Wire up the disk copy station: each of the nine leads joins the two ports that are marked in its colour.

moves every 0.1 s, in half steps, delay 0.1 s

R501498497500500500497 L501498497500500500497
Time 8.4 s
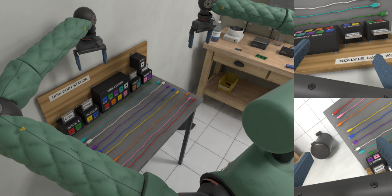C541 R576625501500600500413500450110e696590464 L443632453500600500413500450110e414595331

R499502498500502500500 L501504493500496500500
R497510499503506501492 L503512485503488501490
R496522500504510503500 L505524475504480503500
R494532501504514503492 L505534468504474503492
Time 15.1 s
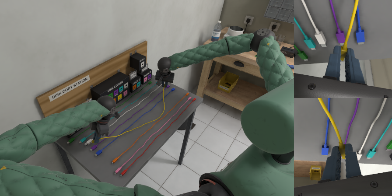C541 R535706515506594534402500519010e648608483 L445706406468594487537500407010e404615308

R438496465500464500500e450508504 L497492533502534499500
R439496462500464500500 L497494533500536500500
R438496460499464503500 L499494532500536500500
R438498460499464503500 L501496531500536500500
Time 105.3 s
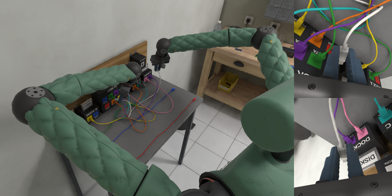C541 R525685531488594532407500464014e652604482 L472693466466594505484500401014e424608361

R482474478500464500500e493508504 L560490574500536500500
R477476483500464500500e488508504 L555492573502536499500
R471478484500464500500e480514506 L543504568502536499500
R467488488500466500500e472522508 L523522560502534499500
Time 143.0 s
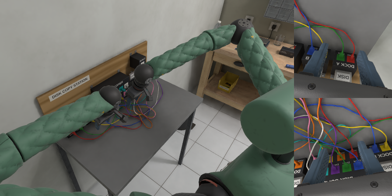C541 R489679445473594521437499422051e618596478 L457679406473594522437500422051e403612289

done
